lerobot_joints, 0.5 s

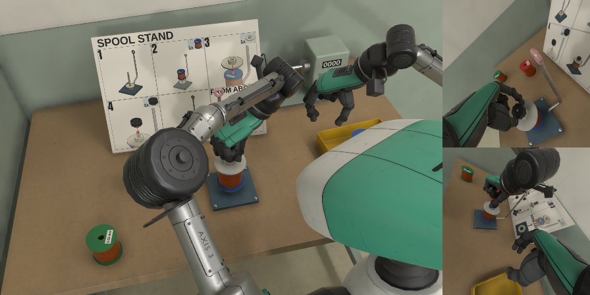R joints 96 56 -44 118 88 -90 18, 500 -148 178, 0 0 -100, 76 65 0, 37, tips 15 21 124, 24 73 125, 6 73 126, -10 40 66, -22 39 60. L joints 146 11 -115 87 106 -109 143, 538 71 130, 1 1 -100, -17 -99 -1, 5, tips 0 -33 124, 31 -62 126, 6 -44 69, -10 -41 62, -22 -40 56. Torso joints 106. Base. Camera -39 310 795, 65 -25 -72, -40 -91 -5
{"right_j1.pos": 95.7, "right_j2.pos": 55.8, "right_j3.pos": -43.6, "right_j4.pos": 118.3, "right_j5.pos": 87.6, "right_j6.pos": -89.8, "right_j7.pos": 18.4, "right_grip.pos": 39, "right_thumb_x.pos": 15.1, "right_thumb_y.pos": 20.9, "right_thumb_z.pos": 123.9, "right_index_x.pos": 23.6, "right_index_y.pos": 73.3, "right_index_z.pos": 125.0, "right_middle_x.pos": 6.0, "right_middle_y.pos": 73.4, "right_middle_z.pos": 125.5, "right_ring_x.pos": -9.7, "right_ring_y.pos": 39.9, "right_ring_z.pos": 66.0, "right_little_x.pos": -21.5, "right_little_y.pos": 39.1, "right_little_z.pos": 59.7, "left_j1.pos": 146.4, "left_j2.pos": 10.8, "left_j3.pos": -115.2, "left_j4.pos": 87.1, "left_j5.pos": 106.1, "left_j6.pos": -108.9, "left_j7.pos": 142.8, "left_grip.pos": 5, "left_thumb_x.pos": -0.3, "left_thumb_y.pos": -33.0, "left_thumb_z.pos": 123.9, "left_index_x.pos": 31.0, "left_index_y.pos": -61.6, "left_index_z.pos": 125.8, "left_middle_x.pos": 6.2, "left_middle_y.pos": -44.4, "left_middle_z.pos": 69.1, "left_ring_x.pos": -9.7, "left_ring_y.pos": -41.2, "left_ring_z.pos": 61.9, "left_little_x.pos": -21.5, "left_little_y.pos": -40.4, "left_little_z.pos": 55.6, "t1.pos": 106.4, "forward.pos": 0.0, "left.pos": 0.0, "turn_left.pos": 0.0}

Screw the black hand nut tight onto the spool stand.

{"right_j1.pos": 95.7, "right_j2.pos": 55.8, "right_j3.pos": -43.6, "right_j4.pos": 118.3, "right_j5.pos": 87.6, "right_j6.pos": -89.8, "right_j7.pos": 18.4, "right_grip.pos": 39, "right_thumb_x.pos": 15.3, "right_thumb_y.pos": 20.7, "right_thumb_z.pos": 123.9, "right_index_x.pos": 23.6, "right_index_y.pos": 73.5, "right_index_z.pos": 125.0, "right_middle_x.pos": 6.0, "right_middle_y.pos": 72.9, "right_middle_z.pos": 124.8, "right_ring_x.pos": -9.8, "right_ring_y.pos": 40.0, "right_ring_z.pos": 66.4, "right_little_x.pos": -21.1, "right_little_y.pos": 39.1, "right_little_z.pos": 59.7, "left_j1.pos": 146.4, "left_j2.pos": 10.9, "left_j3.pos": -115.2, "left_j4.pos": 87.1, "left_j5.pos": 106.1, "left_j6.pos": -108.9, "left_j7.pos": 142.8, "left_grip.pos": 22, "left_thumb_x.pos": 16.0, "left_thumb_y.pos": -21.2, "left_thumb_z.pos": 124.0, "left_index_x.pos": 15.8, "left_index_y.pos": -71.2, "left_index_z.pos": 125.2, "left_middle_x.pos": 6.2, "left_middle_y.pos": -44.4, "left_middle_z.pos": 69.2, "left_ring_x.pos": -9.8, "left_ring_y.pos": -41.1, "left_ring_z.pos": 62.0, "left_little_x.pos": -21.1, "left_little_y.pos": -40.4, "left_little_z.pos": 55.2, "t1.pos": 106.4, "forward.pos": 0.0, "left.pos": 0.0, "turn_left.pos": 0.0}
